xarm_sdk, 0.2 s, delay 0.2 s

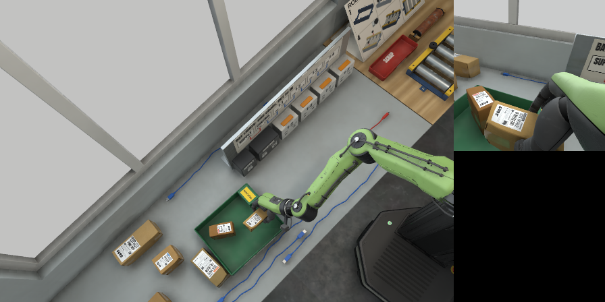R 379 -621 151, 46 -15 -88, -13 -99 11, 27, tips 15 15 124, 14 70 125, 6 45 63, -11 43 56. Base. Camera 520 -368 1621, -16 -32 -93, -64 75 -15
arm.set_servo_cartesian([378.9, -620.9, 151.3, 173.0, -28.0, -3.9])
arm.set_gripper_position(243)
arm.move_thumb(14.7, 14.9, 124.4)
arm.move_index(14.3, 70.1, 125.2)
arm.move_middle(6.4, 44.7, 62.9)
arm.move_ring(-10.6, 43.2, 55.7)
base.move(0.0, 0.0, 0.0)

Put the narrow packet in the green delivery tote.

arm.set_servo_cartesian([376.8, -620.7, 152.4, 173.0, -28.2, -3.9])
arm.set_gripper_position(109)
arm.move_thumb(16.7, 42.7, 118.4)
arm.move_index(18.3, 45.2, 117.2)
arm.move_middle(6.4, 44.8, 63.0)
arm.move_ring(-10.6, 43.0, 55.9)
base.move(19.0, 0.0, 0.4)
